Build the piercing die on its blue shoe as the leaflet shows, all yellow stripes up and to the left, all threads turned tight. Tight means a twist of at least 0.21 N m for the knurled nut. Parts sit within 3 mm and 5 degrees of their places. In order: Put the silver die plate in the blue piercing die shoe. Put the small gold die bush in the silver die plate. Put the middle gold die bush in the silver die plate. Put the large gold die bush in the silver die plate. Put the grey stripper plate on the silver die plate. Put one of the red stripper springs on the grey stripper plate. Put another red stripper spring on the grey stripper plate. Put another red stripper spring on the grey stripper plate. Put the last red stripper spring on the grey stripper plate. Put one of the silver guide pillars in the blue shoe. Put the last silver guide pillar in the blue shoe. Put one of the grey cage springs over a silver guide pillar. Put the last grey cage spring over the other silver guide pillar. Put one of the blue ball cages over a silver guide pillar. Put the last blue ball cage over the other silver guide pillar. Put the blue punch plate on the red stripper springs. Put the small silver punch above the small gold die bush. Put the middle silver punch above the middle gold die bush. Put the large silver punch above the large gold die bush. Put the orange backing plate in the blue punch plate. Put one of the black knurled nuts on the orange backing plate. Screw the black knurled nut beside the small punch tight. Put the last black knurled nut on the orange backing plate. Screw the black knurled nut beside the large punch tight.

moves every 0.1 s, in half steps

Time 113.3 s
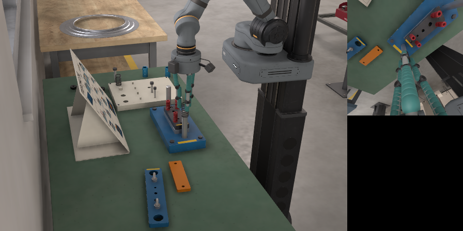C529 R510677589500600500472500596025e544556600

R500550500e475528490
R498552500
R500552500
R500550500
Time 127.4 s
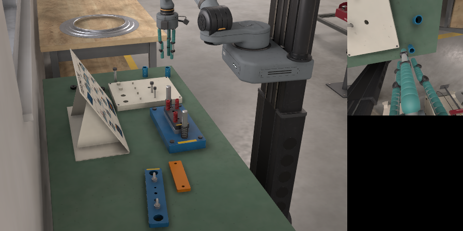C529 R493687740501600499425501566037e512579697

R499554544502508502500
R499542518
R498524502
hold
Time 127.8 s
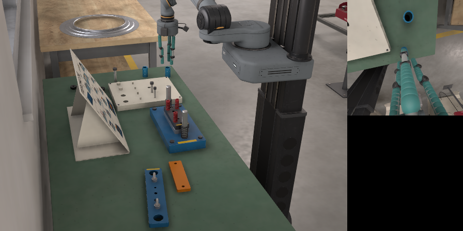C529 R493696747500600499428501569037e511587704

hold
hold
R500510500
R500524498
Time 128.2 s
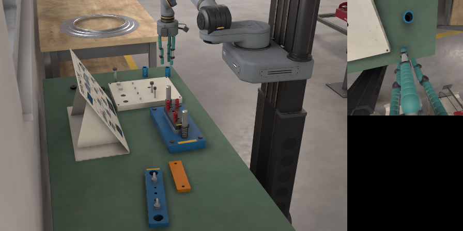C529 R493697746500600500427500569037e511587704

R500536498
R500542500
R500538500
R500528500500500500486
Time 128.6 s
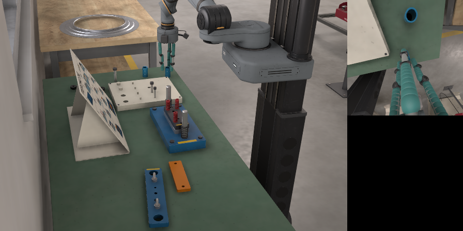C529 R493706746500600499427500569037e510593706

R500516500
hold
hold
R500500500502500500494
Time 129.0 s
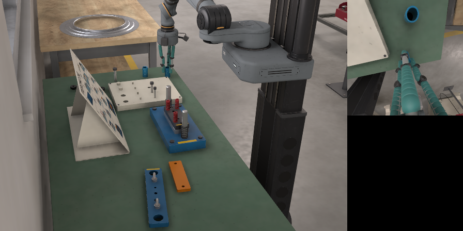C529 R493708746500600499427500569026e510594706

hold
hold
hold
hold
R500486500
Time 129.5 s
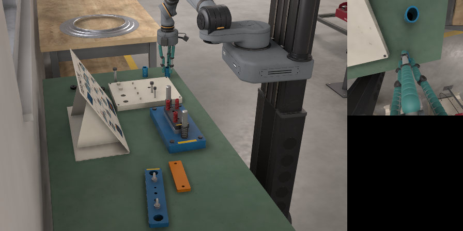C529 R493708746500600500427500569026e510594706

R500470496
R501448480498502500500
R505434462
R509440432500504498500
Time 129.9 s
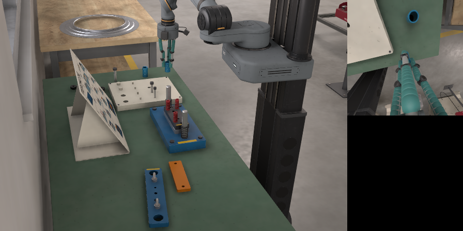C529 R494697742499600500428499570026e512585701

R510456410500504498500
R511468397498504498500
R511476395496506498500
R513482395498506498500e515466423
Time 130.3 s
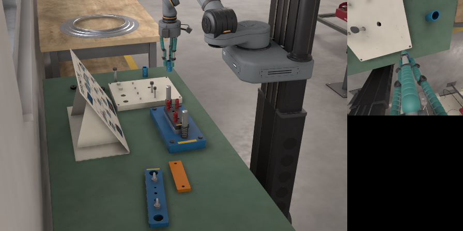C529 R496689721499600501431499572026e515573684

R513482395498504498500
R513480393498504498500
R511480395498506498500
R511482397498506500500
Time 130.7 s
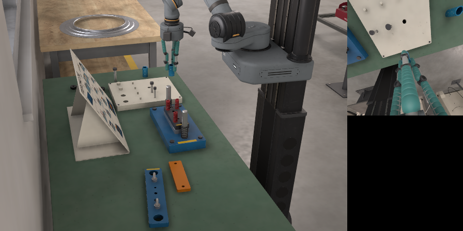C529 R498685698500600501434499575026e519566667

R511480397498506500500
R513480395498506498500
R513482395498506498500
R511482395498504500500
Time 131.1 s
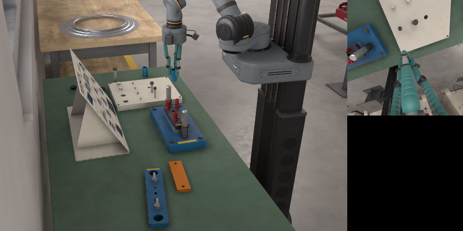C529 R501682678500600501437499577026e524559650

R511480397498504500500
R513480397498506498500
R511480395498506498500
R511480395498506500500
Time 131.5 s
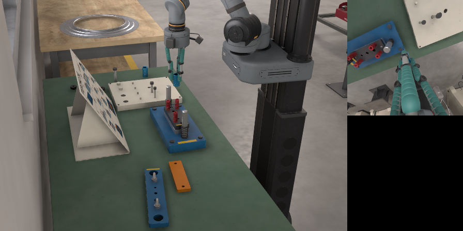C529 R503677652500600501440499580026e530553634

R511482397498504500500
R511482397498504500500
R511480395498506500500
R511480395
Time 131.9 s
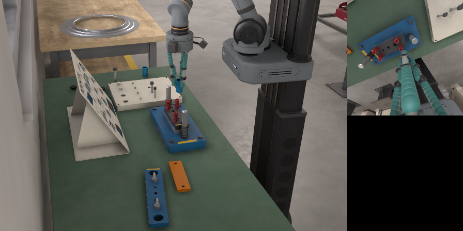C529 R506672629500600501444499583026e538550620

R511480397498504500500
R511482397498504500500
R511482395498504500500
R511484397496504500500
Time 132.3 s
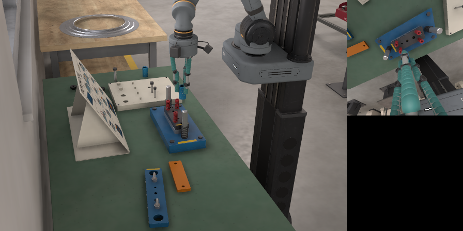C529 R508668606500600501446499584026e546549609

R509490402496504500500
R505502428
R501512458
R499510482
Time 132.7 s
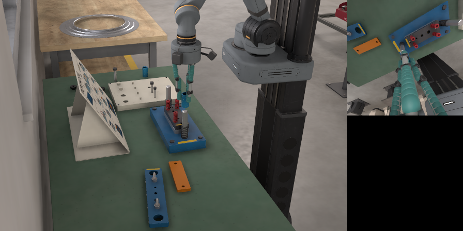C529 R510668590500600500448500585026e547550603

hold
hold
hold
hold
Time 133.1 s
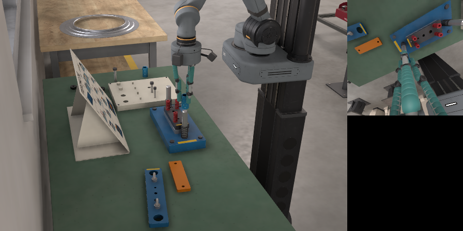C529 R510669589500600499448500585026e547551602

R500506500
R500510500500500502500
R500514500
R500516500
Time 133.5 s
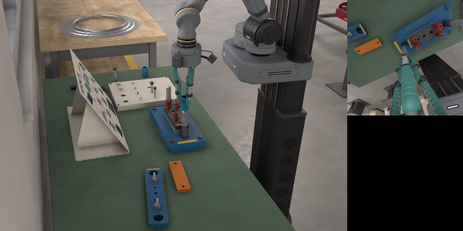C529 R510670589499600499448500585026e546551602

R500516500e494514494
R500518500
R502528502
R500542502
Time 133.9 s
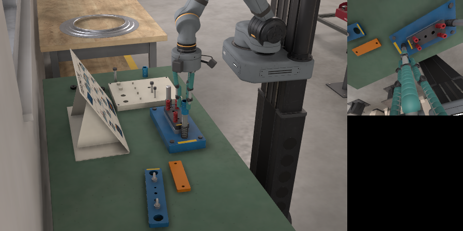C529 R510675590499600499448500585026e543554601

R498548500
R500548500
R502536500
R502522500
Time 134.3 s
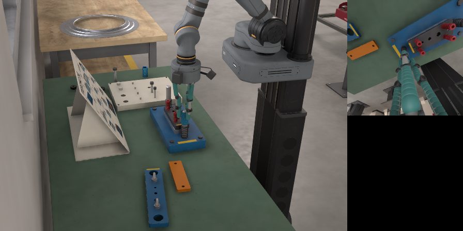C529 R510685589499600499448500585026e537560598

R500508500
R500502500
hold
hold
R500500500500500500510
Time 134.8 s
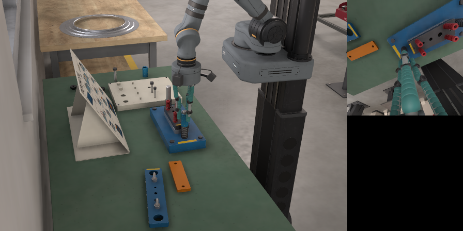C529 R510687589499600499448500585026e536560598

R500500500500500500509
hold
hold
R500490500
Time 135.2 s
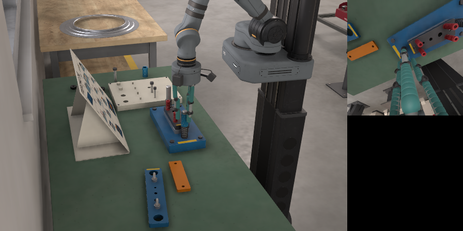C529 R510687589499600499448500585035e536560598

R500474500
R500456504
R497442510
R490446531
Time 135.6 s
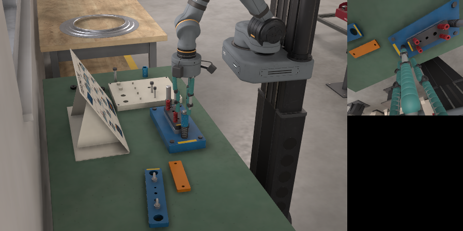C529 R510677590499600499448500585035e542555601

R480466565500498498500
R472484590500496498503
R469498604
R471504606502496500500
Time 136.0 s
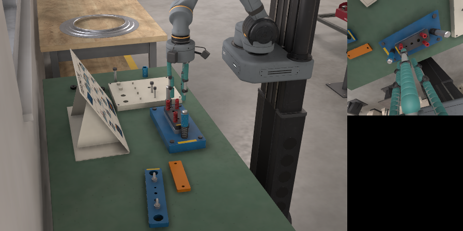C529 R504673608499600499446501584038e540551611

R471506606502496500500
R469504606502496500500
R467504606502496500500e466512556
R469506606502494500500e466514556
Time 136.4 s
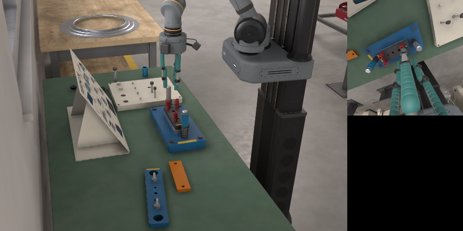C529 R498674631499600499443500582038e532552623

R471506606502494500500e466514558
R469504606502496500500
R469506606502496500500
R469506606502494500500
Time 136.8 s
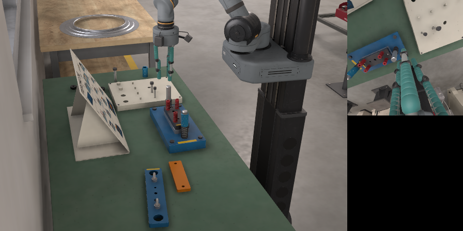C529 R491675655499600499440500580038e524555637

R469504606502494500500
R469504604502494500500
R469506604
R469506606500496502500
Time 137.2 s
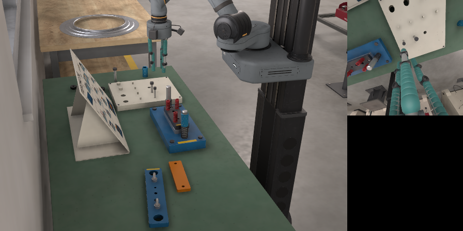C529 R485676678500600499437501578038e515560652

R469504606500494502500
R471504606502494500500
R471506604502494500500
R469506604502494502500
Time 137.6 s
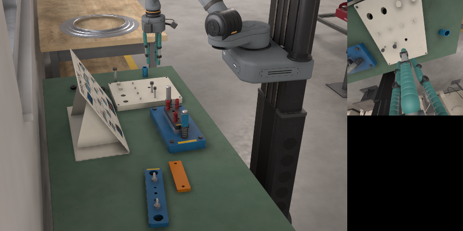C529 R478677701501600499433501574038e508566668

R467504606502496502500e473538572
R469504606502496502500e477540571
R469506604502496502500
R471514604502496502500
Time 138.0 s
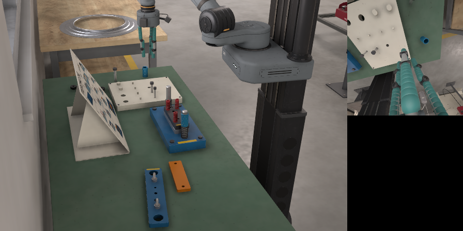C529 R472678725501600499431501572038e502575685

R471526602500496502500
R474544590500496502500
R479566571502496502500
R485572545
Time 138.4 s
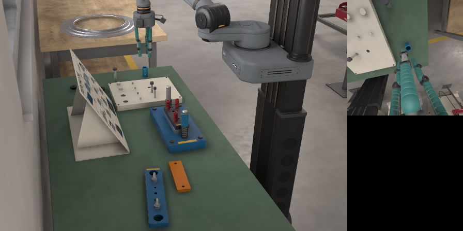C529 R466688744501600499428502570038e496588702

R491558519
R496534504
R498512498502498502500
R500502498
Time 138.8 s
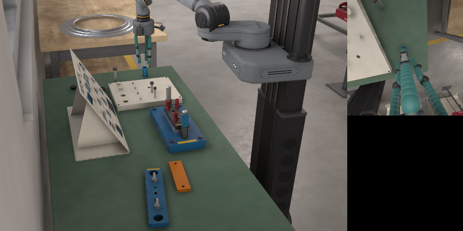C529 R465696747501600499428501569038e495594706

hold
hold
R500512498
R500524498
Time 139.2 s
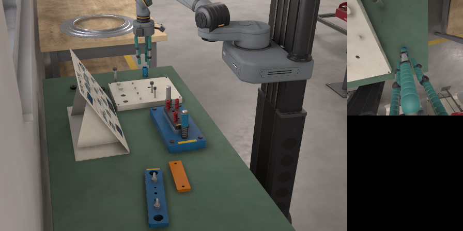C529 R465698747500600499428501569038e495594706

R498538500
R498542500
R500540500
R500530500502500502485
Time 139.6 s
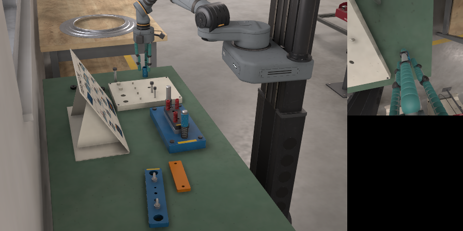C529 R465706747500600499428501569038e494600707

R500516500e502514494
R500506498
hold
R500502500500500500494
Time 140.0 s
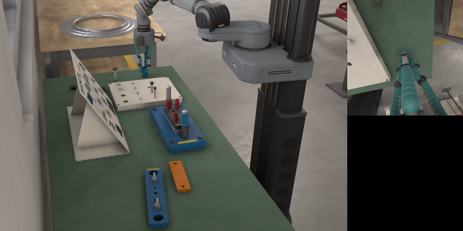C529 R465708747500600500428500569026e494602706

hold
hold
R500488500
R502472498
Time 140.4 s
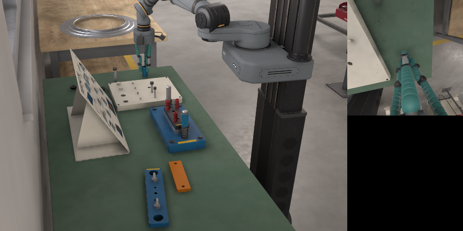C529 R465706747499600500428499569025e494601706

R505446484
R511430463500496498500
R518432435498494498500
R524448415498494498500
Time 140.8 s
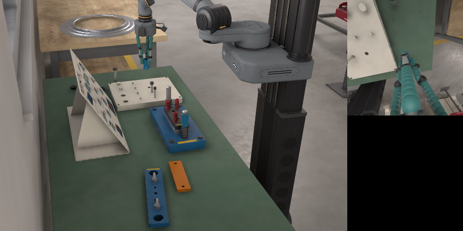C529 R468692737499600500426499567025e497588698

R529462404498494498500
R531470400498494498500
R531472398498492498500e525454422
R529472398498492498500
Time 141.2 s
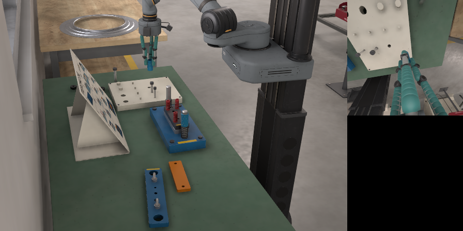C529 R474686715499600500422499563025e503576681

R529472398498492498500
R531472400498492496500
R531472400498492496500
R529474398498492498500
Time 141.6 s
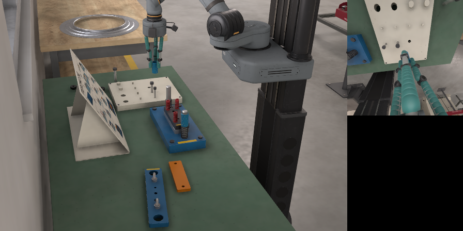C529 R480680693499600500419499558025e509566664

R529474398498492498500
R529472400498492498500
R529472400498492498500
R531472400498494498500
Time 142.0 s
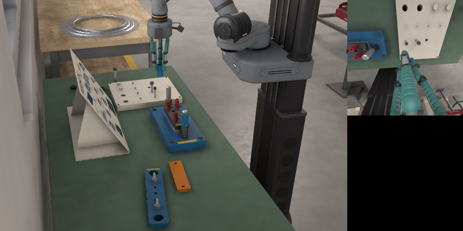C529 R487674671499600500415499553025e518558648

R531472400500494498500
R529474400500492498500e549480429
R529478402498494498500
R528482408498496500500
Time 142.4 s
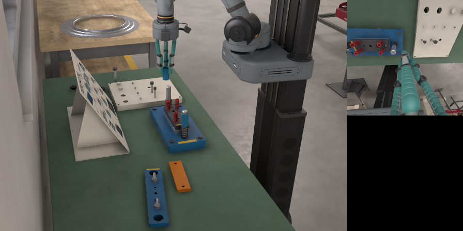C529 R493668649500600501413499550025e528552632

R519496433498496500500
R511508461
R503510484
R500504496
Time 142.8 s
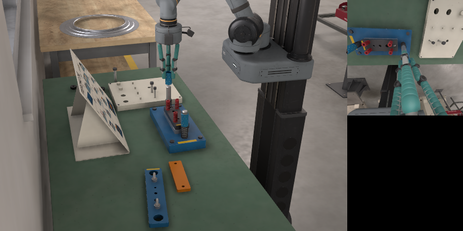C529 R495669642500600500412500548025e531551627

hold
hold
R500506500
R498512500
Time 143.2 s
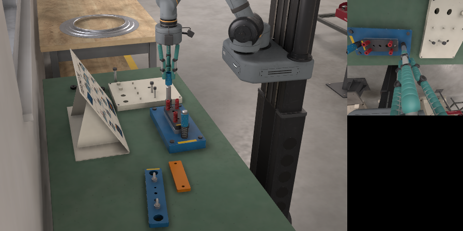C529 R495670641500600500412500548025e531551627

R498514500
R500514500
R502516500
R500520500
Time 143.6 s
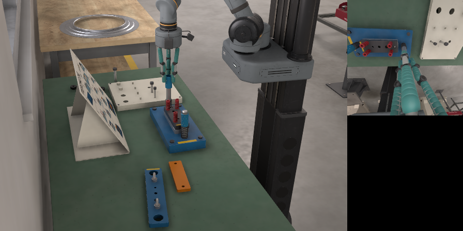C529 R495673641500600500412500548025e529553628

R500530500
R500542500
R500548500
R500544500
